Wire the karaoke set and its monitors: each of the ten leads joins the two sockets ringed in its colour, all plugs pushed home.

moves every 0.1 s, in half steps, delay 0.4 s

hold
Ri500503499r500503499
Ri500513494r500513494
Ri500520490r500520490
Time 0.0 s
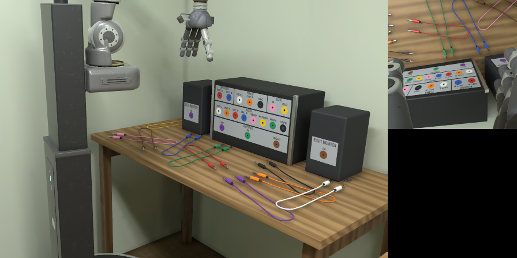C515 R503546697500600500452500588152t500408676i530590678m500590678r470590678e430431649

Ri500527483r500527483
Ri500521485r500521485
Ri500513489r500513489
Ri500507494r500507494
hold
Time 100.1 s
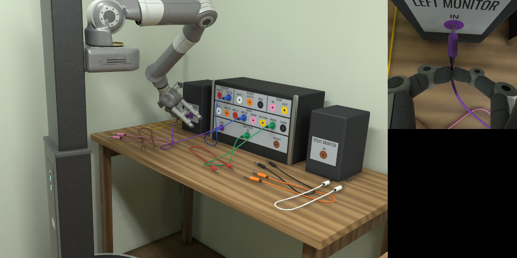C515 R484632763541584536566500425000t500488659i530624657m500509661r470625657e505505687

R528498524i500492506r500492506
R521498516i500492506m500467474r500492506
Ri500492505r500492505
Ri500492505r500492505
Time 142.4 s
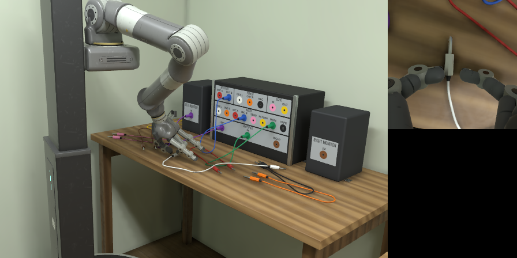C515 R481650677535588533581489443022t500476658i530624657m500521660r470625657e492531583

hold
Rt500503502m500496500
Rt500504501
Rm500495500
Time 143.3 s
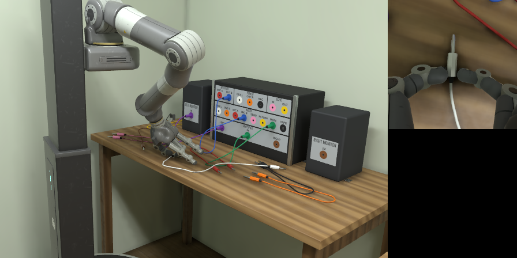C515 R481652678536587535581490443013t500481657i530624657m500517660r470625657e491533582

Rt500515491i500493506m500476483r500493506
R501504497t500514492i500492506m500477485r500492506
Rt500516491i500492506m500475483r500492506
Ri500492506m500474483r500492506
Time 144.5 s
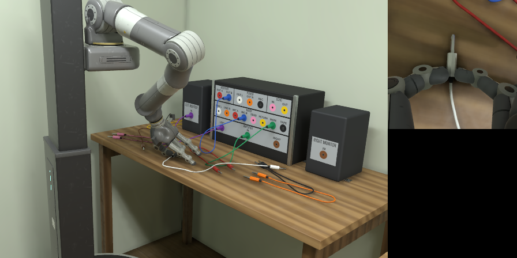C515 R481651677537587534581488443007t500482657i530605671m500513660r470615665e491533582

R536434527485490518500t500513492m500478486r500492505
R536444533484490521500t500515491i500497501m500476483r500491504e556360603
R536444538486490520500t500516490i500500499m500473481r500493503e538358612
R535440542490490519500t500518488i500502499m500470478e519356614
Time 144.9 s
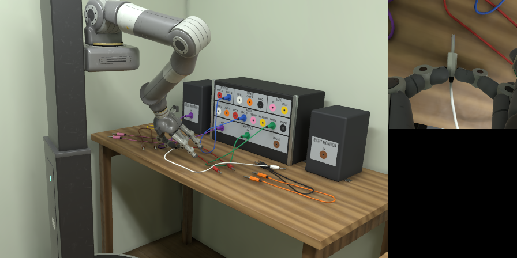C515 R484641678532590531583490445007t500483658i530597675m500513660r470605671e495523584

R530430544498494518500t500519487m500469476e494366586
R521418545508500516500t500521487m500468476e471382549
R515418539519508510500e463422493
R511428534525518504500
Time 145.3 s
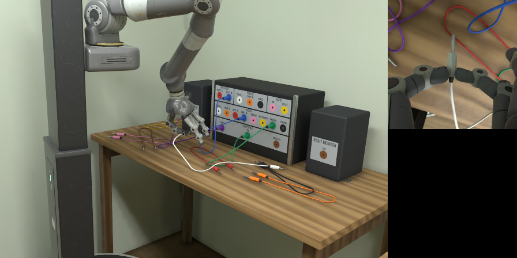C515 R492628685516596524588497452007t500483658i530592677m500513660r470595676e507492605

R515450533529524502500
R522472537526528501500
R537492546523530500500
R548506561522530500500e518600461
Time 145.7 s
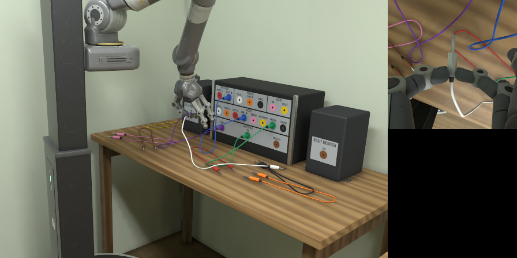C515 R496610695508595531586509450007t500484658i530594676m500514661r470595676e502468615

R555516573515524501500e530594500
R558520581511518500500e536576533
R550520577506512500500e535552547
R542522566502506499500e530542551
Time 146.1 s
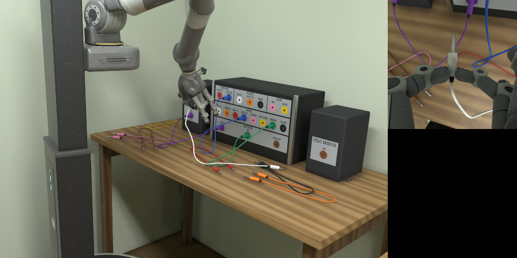C515 R504605707517587547571522434007t500484658i530594676m500514661r470595676e501482599

R527532543e522542535
R514540520e513546517
R505528507e506532504
Rt500519487m500468477e501514497
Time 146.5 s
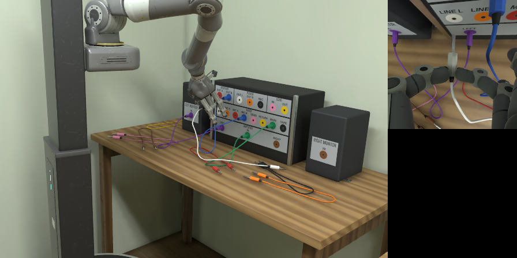C515 R514609722520585549565526428007t500484658i530594676m500514661r470595676e507492607

Rt500518489i500499500m500470480r500499501
Rt500514491i500495502m500475484r500495502
Rt500512493i500495502m500480488r500494502
R503502503502502499500t500511494i500498501m500482489r500498501
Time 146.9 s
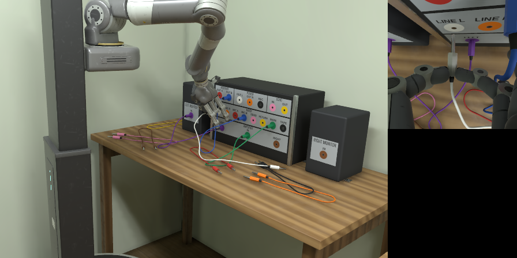C515 R517616727521585549565526428007t500484658i530594676m500514661r470595676e511500612

R507502508i500502499r500502500
R507500508
R507500508
R509500507i500502499r500501499
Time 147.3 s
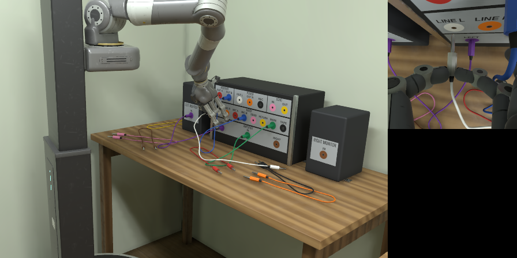C515 R517616727521585549565526428007t500483658i530590678m500513662r470590678e511501612

R508500505
hold
hold
hold
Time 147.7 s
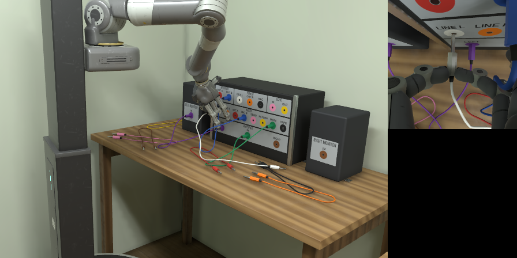C515 R519616729522584549564526428007t500483659i530593677m500513662r470593677e511502613

R506500504
R510500509
R513498512
R512498510
R509498507t500513492i500501500m500478486r500501500
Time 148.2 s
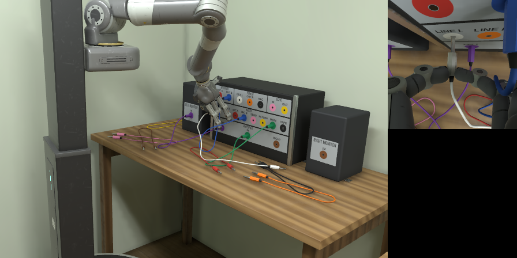C515 R520616729522584549564526428007t500483659i530594676m500513662r470594676e511501614

Rt500515491m500475484
Rt500517489m500473481
Rt500519488m500470479
R500500500t500521486m500467475
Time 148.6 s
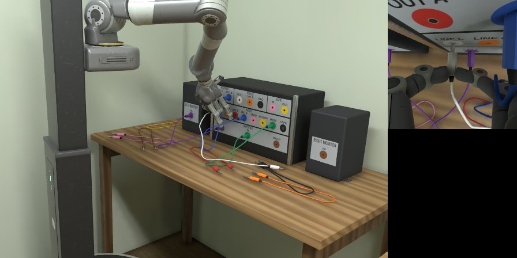C515 R522616731522584549564526428007t500483659i530594676m500513662r470594676e512500617

hold
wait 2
Rm500467475
Rt500517489i500505498m500472480r500505497
Rt500508495i500517491m500486491r500517491
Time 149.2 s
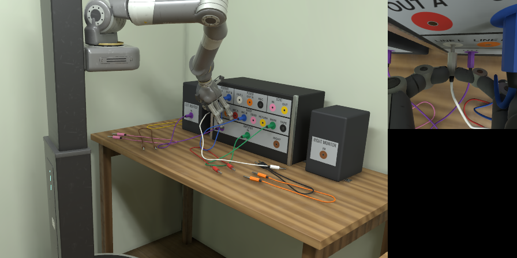C515 R522616731522584550564526428007t500484659i530595676m500513662r470595676e512500616

Rt500500498i500517490m500500497r500517491
Rt500498499i500519487m500503498r500519487
Ri500519485r500512491
Ri500513490m500502499r500511491
R490496491502502499500i500505495m500502500r500507494
R478490482503502497500
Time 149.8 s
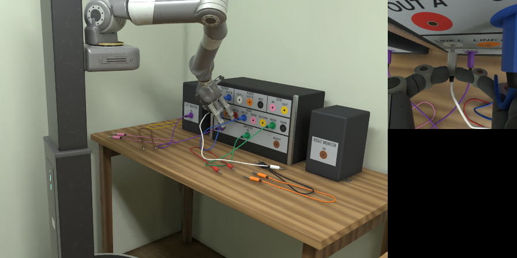C515 R522616731522584549564526428008t500483658i530611668m500514661r470611668e512500617

R475498479504502494500
R478512481506502493500i500505496m500500501
R488514490505502496500i500505496m500499500
Rm500499500
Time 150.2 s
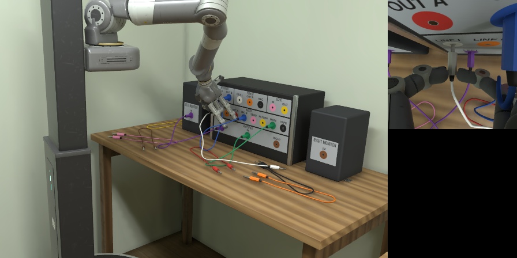C515 R521615731522584550564526427011t500482658i530625656m500517659r470623659e512501615

R498502501
hold
Rt500502500m500498500
Rt500505500m500495500
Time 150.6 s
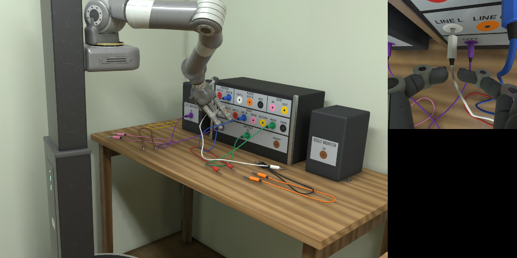C515 R517616727526581552564526427012t500482658i530623658m500517660r470625657e509508607

hold
Rt500504500m500495500
Rt500504500m500495500
Rm500495500
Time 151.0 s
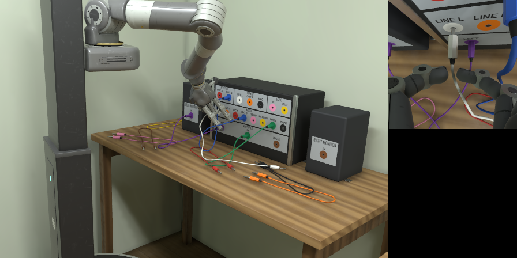C515 R517616727526581552563526427011t500482658i530625657m500516660r470625657e509509607

Rt500504500m500495500
R503500503t500504500m500494500
R510498509t500500499m500498499
R516498515t500507495i500498502m500488492r500497502
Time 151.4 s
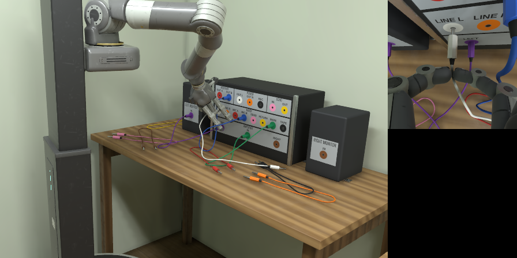C515 R517616727526581552563526427000t500487658i530625657m500510660r470625657e509509607

R522500519t500515490i500494505m500476483r500493506e506502515
R526500522t500521485i500492506m500468474r500493506
R525500521i500493506m500468475r500492506
R521498516t500520486i500492506r500492506
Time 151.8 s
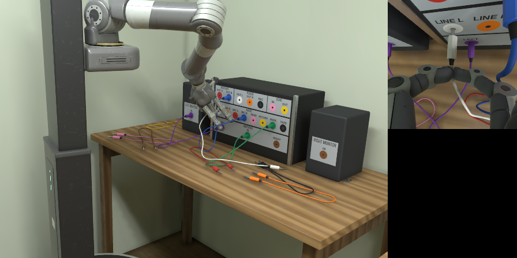C515 R517616727526581552563526427000t500488659i530625657m500509662r470625657e510508608

Ri500492506r500492506
R520500514i500492506r500492505
Ri500492505r500492505
Rt500519487i500492505r500493504
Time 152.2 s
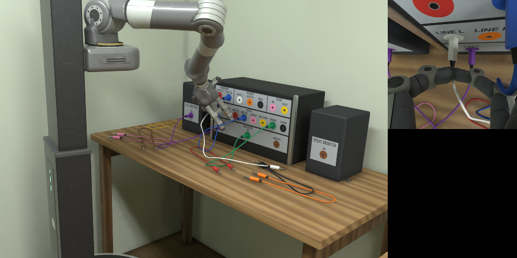C515 R520616730526581552563527427000t500489657i530618663m500509660r470615664e511508611

R512500508t500514490i500499500m500475481r500500501
R503500501t500501497i500511492m500493493r500511493
R497500499499500498500t500489501i500518487m500509499r500518487
R497500497t500487501i500515489m500513500r500515488
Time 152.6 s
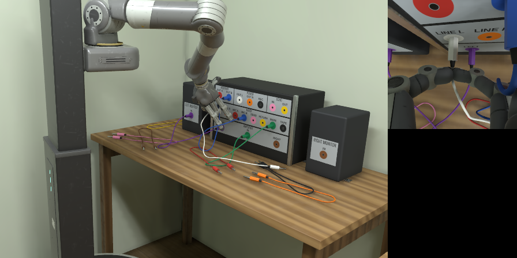C515 R520616730526581552563527427000t500489657i530607671m500509660r470606671e511508611

R486490490t500488502i500510492m500515502
R474476476t500494501m500508502r500505496
R463458458496502501500i500502498m500502500e484460463
R456446444495504504500m500499500
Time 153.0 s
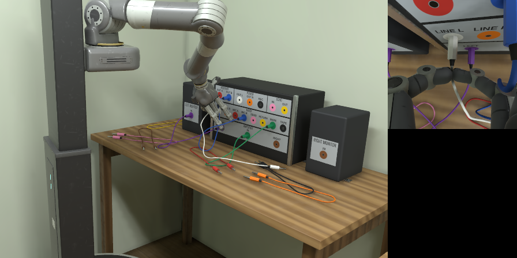C515 R520616729527581552564526427000t500487656i530615665m500510658r470615665e510509610

R462440438491506505500
R475438433486508507500i500502498
R497438435483512511500e465364503
R517442438481514511500i500503497e457362516
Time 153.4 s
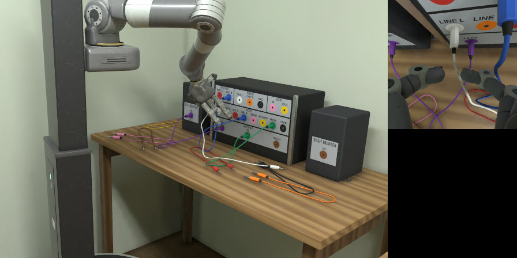C515 R513609723527582551563525426023t500476658i530624658m500522660r470625657e507500602

R534448442481516511500e454372530
R545454449483520511500
R557458453486524507500
R565462452486526507500e467436525
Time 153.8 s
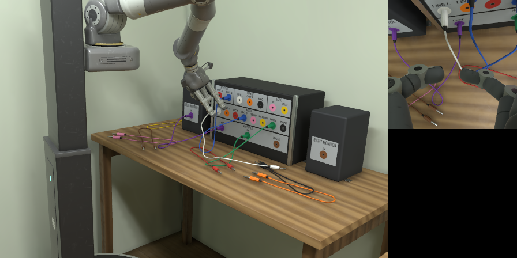C515 R510596707525588540555521419023t500476658i530622659m500522660r470625657e498473601

R573470449488528507500e478462517
R578478447487532505500e490480512
R581492444487532505500
R579506443488532509500
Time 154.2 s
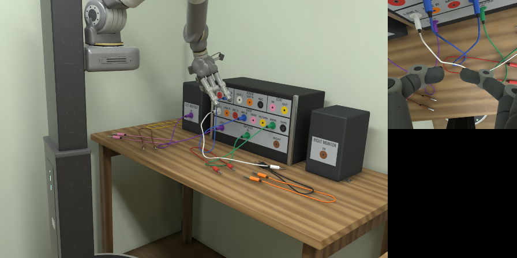C515 R518587697525593527542514410023t500476658i530622659m500522660r470625657e491456606

R576520440489532511500
R570530437491530510500e527538498
R563540434492528512500e531548491
R556550434492526514500e533554492
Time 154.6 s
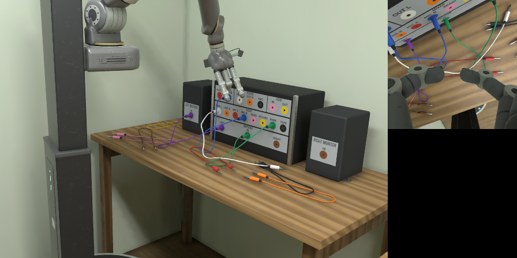C515 R535582684524596512519507402023t500476658i530622659m500522660r470625657e488451608

R553556435495524515500e534560494
R549562437495524515500e531564493
R545566438497522514500e531572493
R542572441497522514500e530578495
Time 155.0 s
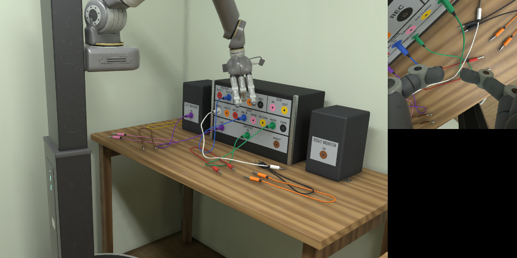C515 R552590668515599499493500400023t500476658i530622659m500522660r470625657e496462607

R537576445499520513500
R536580452500518513500
R532586460500516511500
R529588470499512509500
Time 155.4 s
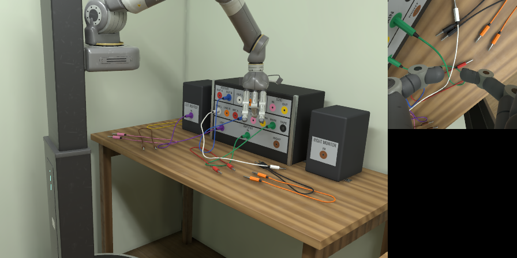C515 R562603656504600495477496403023t500476658i530622659m500522660r470625657e501474606

R522576485500508504500
R514558497501504502500
R506532500
R502510499
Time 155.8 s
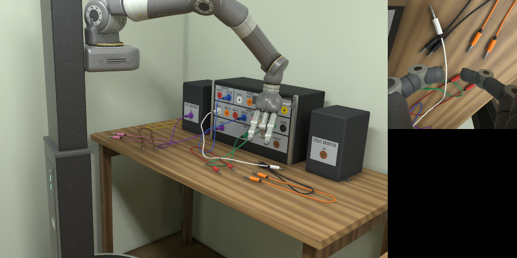C515 R569621645492600495464493407023t500476658i530622659m500522660r470625657e507494606

hold
hold
hold
R509514507498490494500
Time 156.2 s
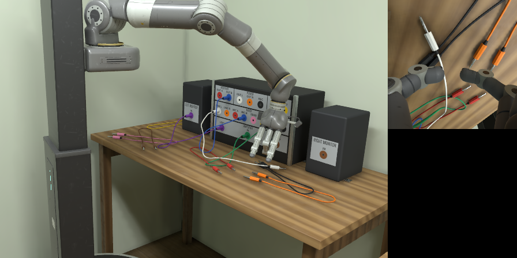C515 R573635643488599496461491408023t500476658i530622659m500522660r470625657e510507609

R518530515494482489500
R523540521494476485500
R526544522496472482500
R522548518496474484500
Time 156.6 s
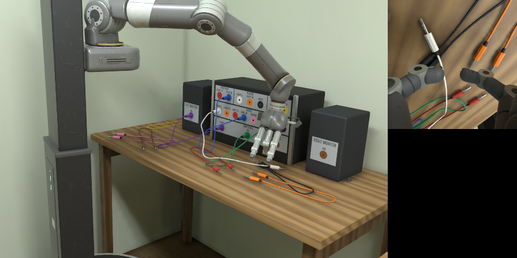C515 R573635643489599495462492408023t500476658i530622659m500522660r470625657e510507610

R520548514497478486500
R512542510498486490500
R507532506498494494500
R502518499
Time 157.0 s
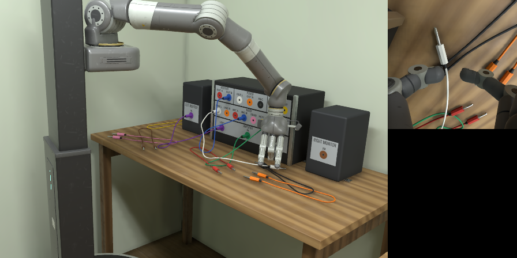C515 R578643646499600491477491403023t500476658i530622659m500522660r470625657e512511614

R500506500
hold
hold
Rt500504501i500503497m500495500
